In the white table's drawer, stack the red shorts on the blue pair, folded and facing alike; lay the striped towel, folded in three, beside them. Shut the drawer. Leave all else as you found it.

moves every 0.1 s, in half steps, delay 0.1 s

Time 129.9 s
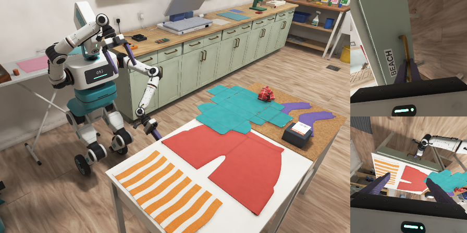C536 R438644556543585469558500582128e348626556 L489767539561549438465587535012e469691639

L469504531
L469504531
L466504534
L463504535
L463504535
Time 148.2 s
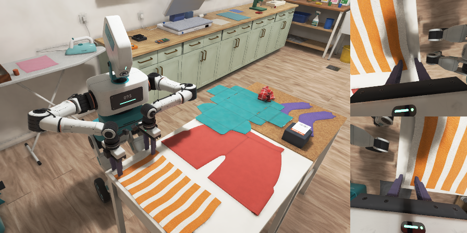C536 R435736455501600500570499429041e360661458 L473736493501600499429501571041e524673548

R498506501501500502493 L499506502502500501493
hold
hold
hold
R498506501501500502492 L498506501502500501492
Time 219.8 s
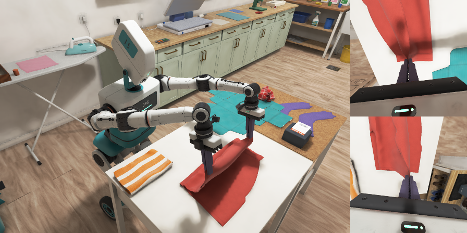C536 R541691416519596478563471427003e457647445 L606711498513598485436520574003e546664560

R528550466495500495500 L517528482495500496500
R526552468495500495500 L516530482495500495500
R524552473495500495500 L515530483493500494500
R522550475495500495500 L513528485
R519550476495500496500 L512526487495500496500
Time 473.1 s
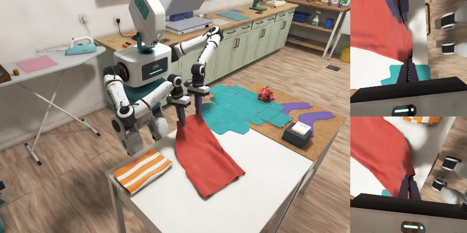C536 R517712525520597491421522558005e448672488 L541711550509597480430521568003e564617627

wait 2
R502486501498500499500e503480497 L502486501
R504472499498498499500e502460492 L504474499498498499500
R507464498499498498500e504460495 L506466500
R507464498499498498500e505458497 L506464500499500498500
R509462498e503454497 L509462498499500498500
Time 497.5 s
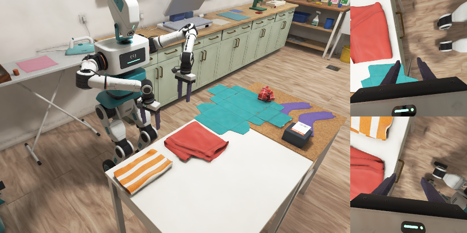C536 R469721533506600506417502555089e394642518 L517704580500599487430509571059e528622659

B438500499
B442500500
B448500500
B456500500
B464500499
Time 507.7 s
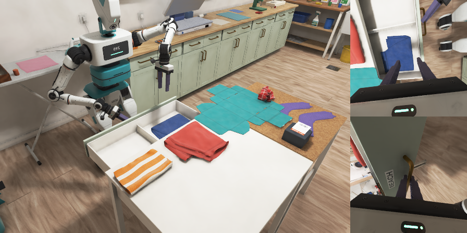C536 R433767592583555491455577545012e303718606 L486704608500599487430509571059e495622690

R489500511
R489500509
R491500510
R492500508e491498510
R491500510e490498512
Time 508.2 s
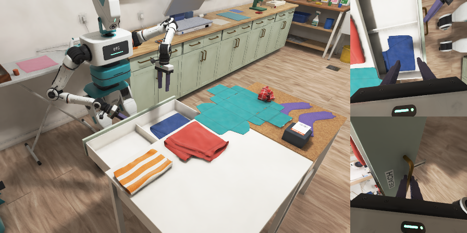C536 R431767594583555491455577545012e301718609 L486704608500599487430509571059e495622690

R491500510e491496510
R491500510e491494510
R491500510e491496510
R491500510e491496510
R491500510e491496510
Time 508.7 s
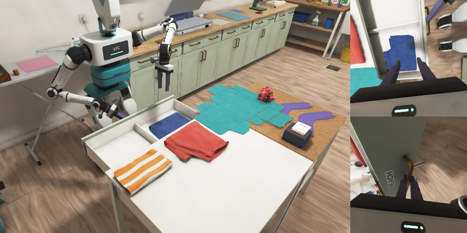C536 R429767597583554491455577545012e299717612 L486704608500599487430509571059e495622690

R491500510e492494508
R491500510e492494508
R491500510e492496508
R491500510e492496508
R491500510e492494508
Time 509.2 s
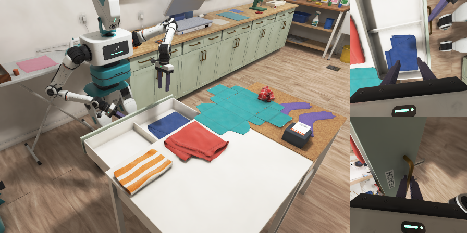C536 R427767599583554491455577545012e297716615 L486704608500599487430509571059e495622690

R491500510502498499500e492494508
R491500510e492496508
R491500510
R486500515
R500500500500500500500
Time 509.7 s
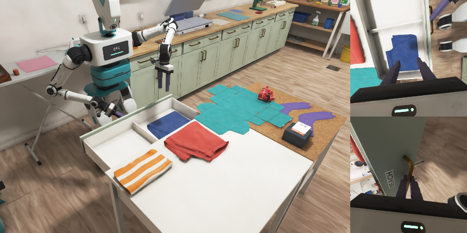C536 R426767600584554491455577545012e296716618 L486704608499599487430509571059e495622690

R500500500502500501500
hold
hold
hold
hold
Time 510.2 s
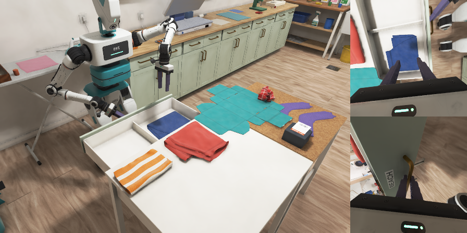C536 R426767600584554491455577545012e296716618 L486704608500599487430509571059e495622690

R499500502502500501518 L504504495
L507506490
L510506488
R496498501 L510504488499500498500
R477488502e479484507 L510506486
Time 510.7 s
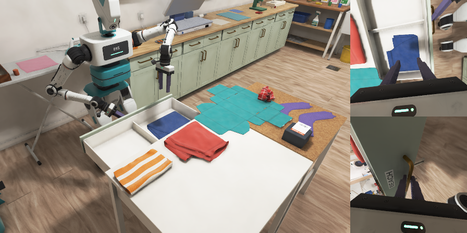C536 R425767600584554492455577546026e296716618 L488705606500599487430509571059e495623688

R462476502502500501500e466472518 L511506484
R470470504507498504500e475478516 L512506487
R488470507512498510500e495496509 L512506487
R501468513519498514500e513514504 L513508485499500498500
R506462516522496517500e525522491 L511508482
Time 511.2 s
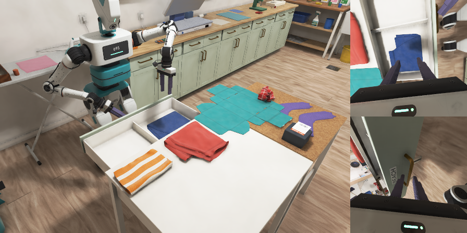C536 R419760602581559497450571550030e291712621 L491707602501599487430510571059e495625685

R506456516524496517500e533526472 L513508483
R509450513524496517500e542528456 L516508482
R512438508526496520500e559532438 L513508483
R516428502526496520503e577532426 L513506483499500498500
R518434495522498519500e588530423 L513508483
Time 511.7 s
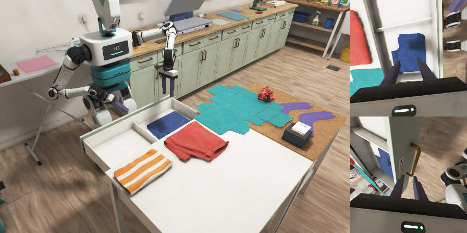C536 R422746605570570514439548563030e302719612 L494709597502599486430511571059e494627681

R525448484515500519510e598524426 L514508481
R540460468507502519500 L514508481499500498500
R553470452499504518506 L516508482
R557474443495504517500 L516508482
R558476439494506515504 L514508481
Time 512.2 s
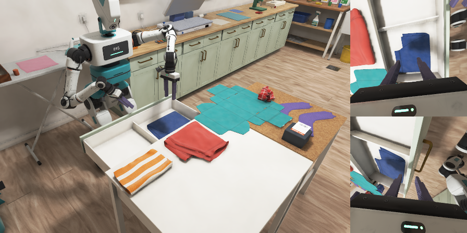C536 R432734597557580519433532567046e329724592 L498711592503599485430513571059e493630676

R556476441492506514500e592470445 L514508481499500498500
R552476440492504514504e576454436 L513508483
R550476439492504514500e566446435 L515508483
R548480439492506514504e558440441 L516508482498498499500
R548480439492506512500e555440451 L514508481
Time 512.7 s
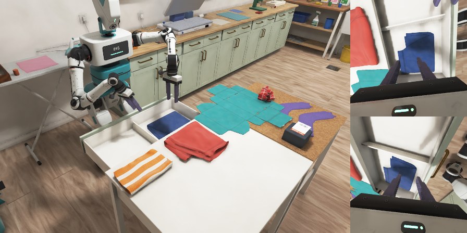C536 R446727580546588511432526568058e353714574 L502713587504599485430514571059e491633672

R546480438492504512500e552438456 L513508483499500498500
R545482442490502512500e554442469 L513508483
R547482445490502512500 L513506483499500498500
R546484446490500512500 L513506485
R544486448490498512503 L513506485
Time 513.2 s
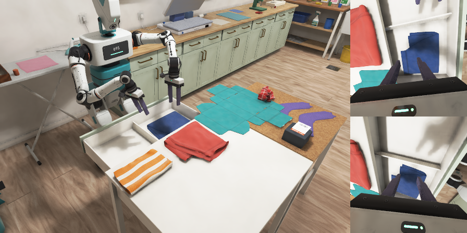C536 R459722564534594504431522569058e369698564 L505715583505599484430515570059e489637667

R542486447490498512500 L513508485499500498500
R541486449490498512500 L510508486
R538488453491498510500 L510504486
R537490456491498510500 L510504486
R537492458493498510500 L508506488
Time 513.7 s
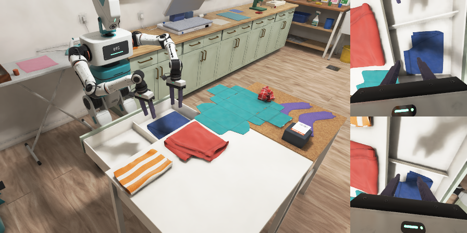C536 R469719550522598497427518566061e385683564 L509717579507598483430516570059e487640663

R534492462493498509500 L509506490
R519496476 L506502493499500498500
hold
hold
R502500501498500499500
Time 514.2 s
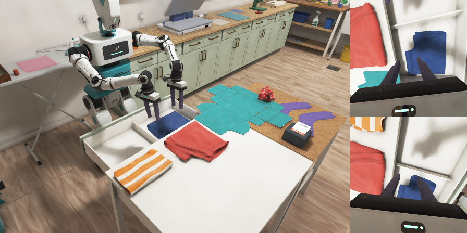C536 R475717544517598494425516564061e394673567 L510717577507598483431517570059e485642660

hold
hold
hold
B504500500
B516500500
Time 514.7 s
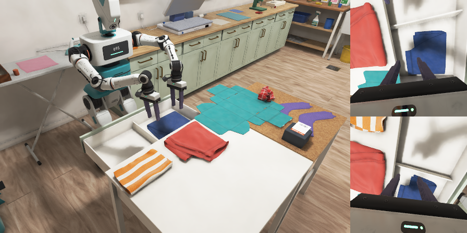C536 R475717544517598493425517564061e394673567 L510717577508598483431518570059e485642660

B531500500
B544500499
B552500499
B554500500
B548500500
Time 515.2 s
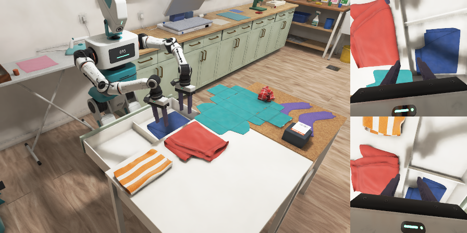C536 R490717529517598493425517564061e407673555 L525717562508598483431518570059e498642648

B537500499
L498498501 B522500499
hold
hold
hold
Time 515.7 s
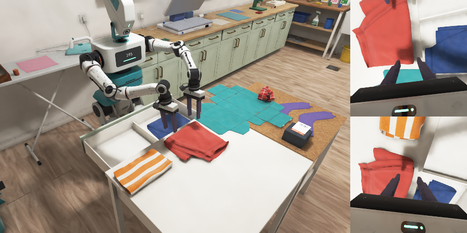C536 R500718519516598494425517564061e419673543 L535718552507598483431517570059e510643636

hold
hold
hold
hold
R503514497499502502500 L503514497502500499500
R508530492496502505500 L504530495505498497500
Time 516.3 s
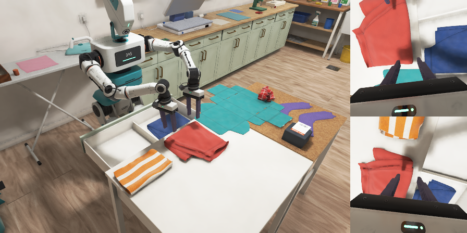C536 R499717520517598494425517564061e419673544 L534717553507598483431518570059e510642636

R508540492496504507500 L504540495507498498500
R508540492496504507500 L504542495507498498500
R505542495496504505500 L503544497507498498500
R502544499 L502544499
R500542500 L500540500
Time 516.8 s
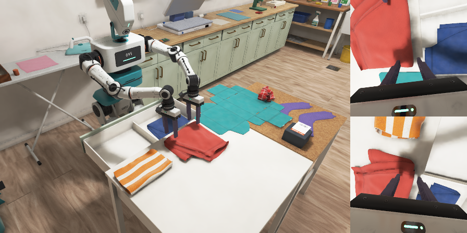C536 R501727518511599490426514566061e424673548 L535728551509599489430515570059e504651629

R499534498 L500534500501500498500
R501518498498500499500 L500520500
R500508500
hold
hold
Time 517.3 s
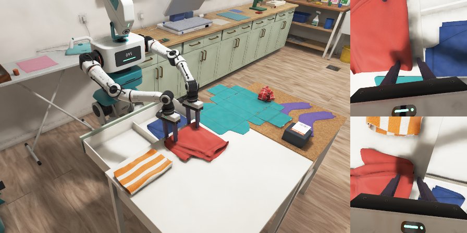C536 R501735518511599489427515566061e423676549 L535735551510599490430515570059e503655628

hold
R500502500 L502502501
L502504501
R498504499
R500504500 L500504500
R500506500 L500504500
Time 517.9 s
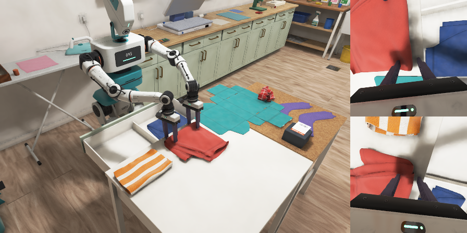C536 R501735517511599489427515566061e423677548 L536735551510599489430515570059e503656628

R500504500499500502491 L500504500500500500492
R500504500 L500504500
R502504499500500500482 L502504499501500498484
R504504495499500498500 L505504497497500497500
R504502493495500495490 L505504495495500495490
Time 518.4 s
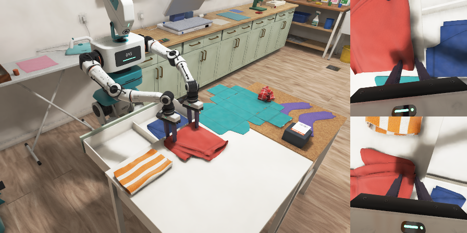C536 R502736517511599489427516566043e423676549 L536736551511599489430516570043e503656628

R506504493495500495500 L508504494495500495500
R507506491495500495490 L507506491497500495490
R507506491495500496490 L508506492495500495490
R507510491495502496490 L508508494495500495492
R507508491495502495490 L510508494495500495500
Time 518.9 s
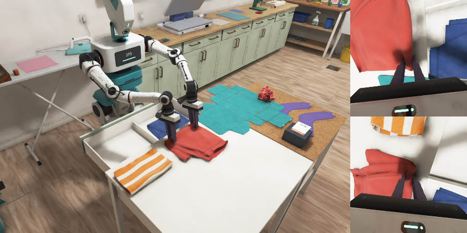C536 R503735516516597484428523565017e421679548 L537735549516597484431523569018e506654630

R507512491495500495492 L508508492495500495491
R507512490495500496500 L508508492495500495500
R507514490495500496494 L510512493497500497494
R505512491497500497494 L510510494497500497494
R503512490499500498495 L507510496497500495495
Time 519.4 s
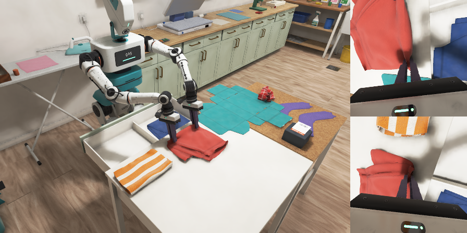C536 R505735514521595479429530564009e419681547 L539735547520596479433529568010e507653632

R502514492498500499495 L507510498499500498495
R500512494499502502495 L505508497500500500495
hold
hold
R497510495500500500500
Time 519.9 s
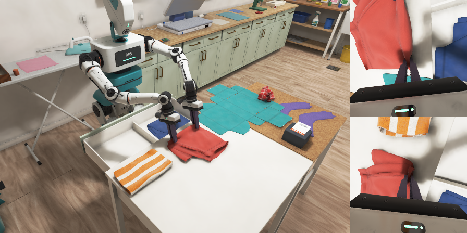C536 R506735514522595478429531564009e419681547 L540735547521595477433531568010e508653633

hold
L502508501
R499510496
hold
hold
R499496496 L504494499501498498500
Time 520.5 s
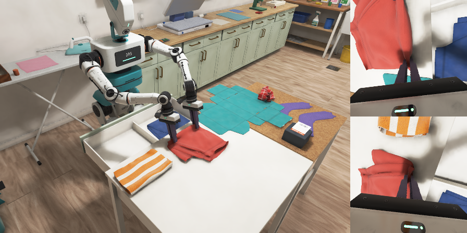C536 R506735513523595478430531564009e418681546 L540735547522595477433531568010e508653633

R499480496498500501500 L504478499
R500470494496500499500 L504468499499500496500
R499462496 L502462499
R501458498496500499500 L502460501499498498500
R500458500 L502460501
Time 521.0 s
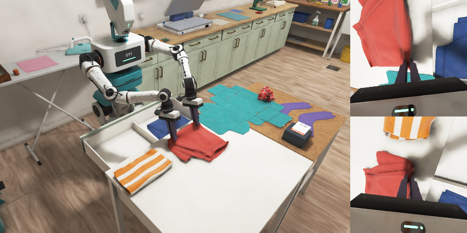C536 R505729513523595477430533563009e418679545 L540729547524594477434533567009e509649634

R498460501498500499500 L499458502498500499500
R495456503499500498500 L497456503499500498500
R493454504 L495454505499500498500e502462515
R495454505499500498500 L494454507499500498500
R494454507 L494452507498500499500
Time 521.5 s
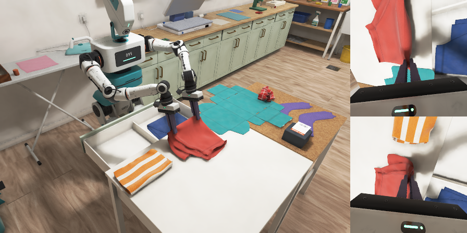C536 R505718513524594475430535562009e417675543 L540717547526594476434535566009e510641637

R492452506498500499500 L492452506498500499500
R492450508 L493452510
R489452509 L491452510
R487452511 L489450511
R486450513e493472488 L486450515e497464518
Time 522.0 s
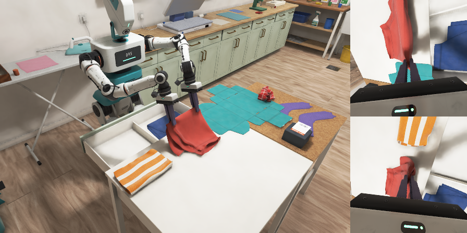C536 R503704515525593474430536562009e417670541 L537704550526593475434537566009e511633641

R485450517e493468488 L485450517
R481452517 L483450518
R481454517e490478491 L480452519
R478454521e487466486 L479456523500500500500
R475454524e482462484 L477454525
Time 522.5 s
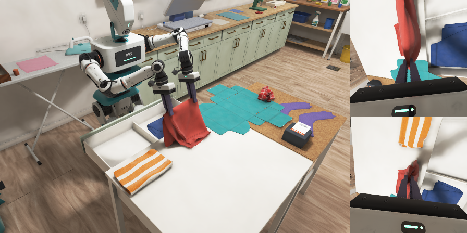C536 R498691520526593474431537562009e415664538 L533691554526593475434537566009e511624646

R472454525e476456481 L472454525
R469462529e476460483 L469460529
R468470533e475468485 L468470533
R467480536e475476487 L469482537
R466496540e477484487 L467496543
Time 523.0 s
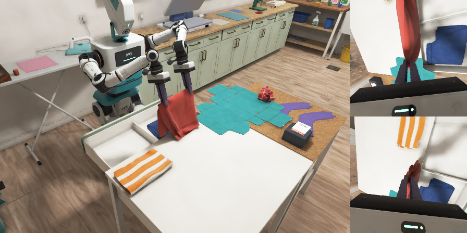C536 R491680527526593473431537562009e409653534 L526680562527593474434537566009e511615654

R469504545e480478490 L469502545501500502500
R474502549503500503500e483466493 L476500547501500502500
R487508546e490472497 L487508546503500503500
R501510540e505474505 L501510540
R513518537e516486511 L513516537
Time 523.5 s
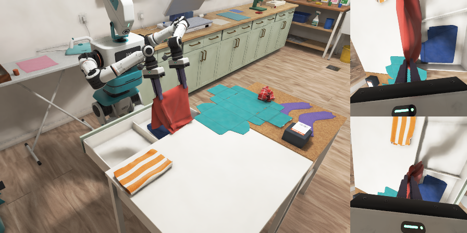C536 R484680540525593474430536562009e403647531 L519680574526593475434536566009e514612665

R518522538501500502500e523502513 L518522538502500501500
R523524538 L525524538
R525528536502500501500 L527528537
R526528532 L526528532501500502500
R524526527 L524526527
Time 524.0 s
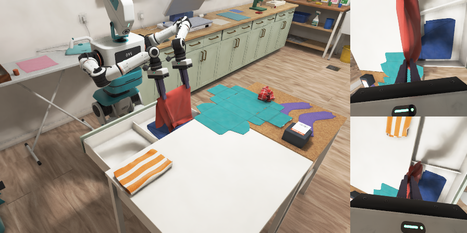C536 R489687550523594475430534563009e410647535 L524686584525594476434534567009e518615674

R523526523500500500500 L523526523
R524526519 L524526519
R525526515 L524524517e506508516
R523526513 L525524515
R522524510 L524524511
